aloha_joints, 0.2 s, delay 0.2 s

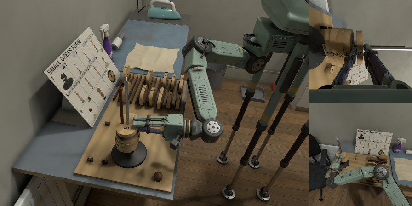R joints -25 111 -114 88 -150 103 22, 719 506 175, 100 -2 -2, 2 0 100, 20. Torso joints 602. Base. Camera 643 1059 756, 3 -76 -65, -100 -8 4
[-0.430, 1.943, -1.985, 1.537, -2.611, 1.798, 0.387, 0.16, 0.602, 0.000, 0.000, 0.000]

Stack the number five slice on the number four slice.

[-0.433, 1.956, -1.959, 1.606, -2.582, 1.865, 0.404, 0.25, 0.602, 0.000, 0.000, 0.000]
